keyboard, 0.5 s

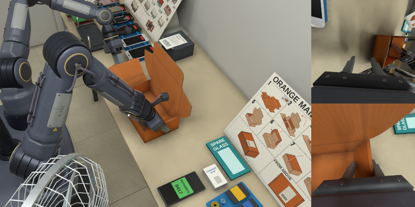R 56 937 702, 47 84 26, 48 0 -88, 48. L -121 910 982, 32 77 -56, 38 -64 -67, 48. Base. Camera 977, 2 76 65, 100 -3 0

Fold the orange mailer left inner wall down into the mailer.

R> x1 L> d24 r30 s43 i4 j3
